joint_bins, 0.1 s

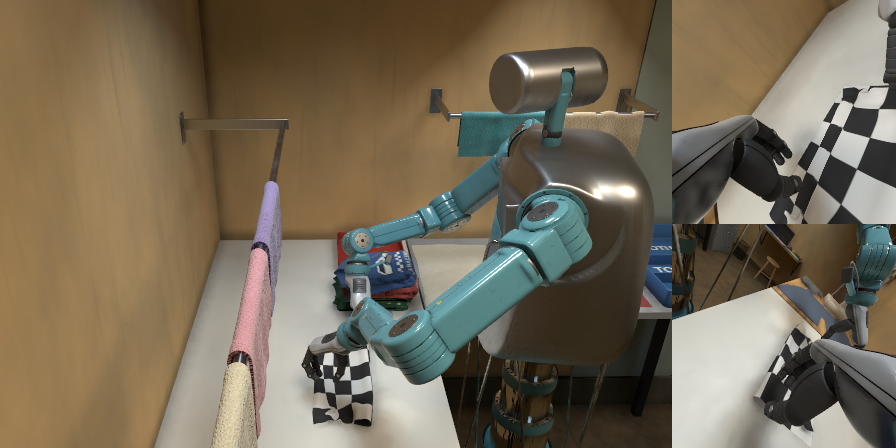R joints 38 18 -51 76 71 -71 -68, 417 -53 50, 0 0 -100, -19 98 0, 34, tips 15 23 125, 21 71 125, 4 71 125. L joints 61 40 -98 101 18 -55 81, 462 154 59, 0 0 -100, -99 15 0, 27, tips 15 -26 124, 21 -68 125, 4 -68 125. Torso joints 392. Base. Camera 220 1208 986, 18 -88 -45, -98 -21 0

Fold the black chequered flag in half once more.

128 128 128 127 128 128 127 86 128 128 128 128 128 128 128 128 128 131 123 126 123 133 135 119 72 128 128 128 128 128 128 128 128 128 128 128 128 128
